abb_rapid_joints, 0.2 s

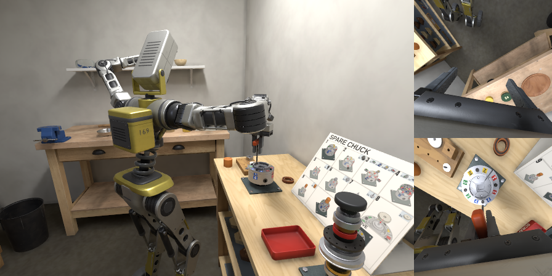R joints 63 105 -58 127 100 -93 -160, 263 -416 189, -3 -1 -100, 7 -100 0, 15. L joints -3 131 29 102 136 -100 29, 331 316 410, 0 0 -100, 0 100 0, 110. Torso joints 438. Base. Camera -552 -799 509, 74 60 -28, 62 -78 -3
T_ROB_R: MoveAbsJ [63.4,105.5,-57.6,127.3,99.9,-92.7,-160.0], vmax, fine, tool0;
T_ROB_R: g_MoveTo 15.0;
T_ROB_L: MoveAbsJ [-3.1,131.3,29.5,102.0,136.4,-100.2,28.9], vmax, fine, tool0;
T_ROB_L: g_MoveTo 110.0;
Set_torso [437.6];
Set_base [0.0,0.0,0.0];

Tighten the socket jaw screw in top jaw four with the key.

T_ROB_R: MoveAbsJ [63.4,105.4,-57.5,127.3,99.9,-92.8,-160.9], vmax, fine, tool0;
T_ROB_R: g_MoveTo 0.0;
